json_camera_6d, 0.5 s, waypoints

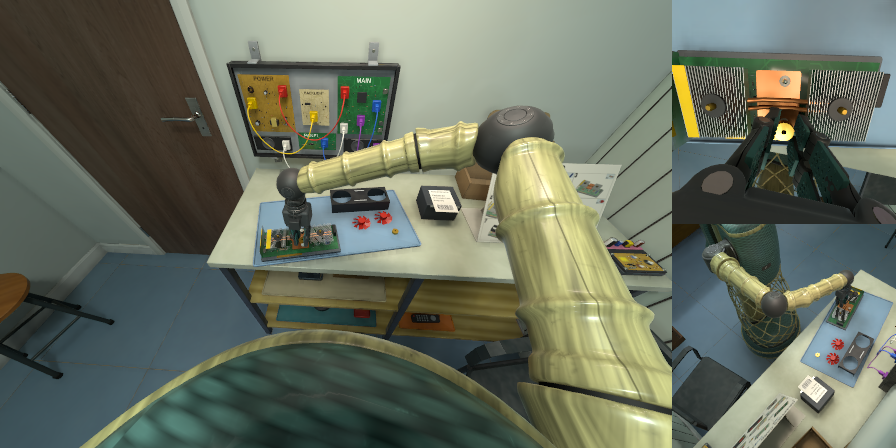R -119 47 783, 0 68 73, 99 8 -7, 21. Camera 681, 0 -67 -74
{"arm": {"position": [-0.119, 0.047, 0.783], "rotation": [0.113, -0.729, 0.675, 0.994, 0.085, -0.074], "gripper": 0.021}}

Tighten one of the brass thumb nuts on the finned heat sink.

{"arm": {"position": [-0.119, 0.047, 0.783], "rotation": [0.919, -0.288, 0.267, 0.393, 0.676, -0.623], "gripper": 0.018}}
